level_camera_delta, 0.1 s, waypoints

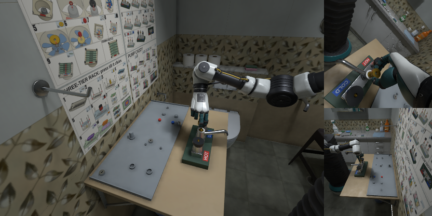R 168 479 601, -1 100 0, -12 0 -99, 25, tips 15 26 124, 24 66 125, 7 66 125, -10 43 56, -22 42 51. Base. Camera 638, -2 55 84, 100 3 0

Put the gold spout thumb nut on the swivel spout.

R503519498499496499486t501511497i499493498m500495498r500500500l501499501 B500501500
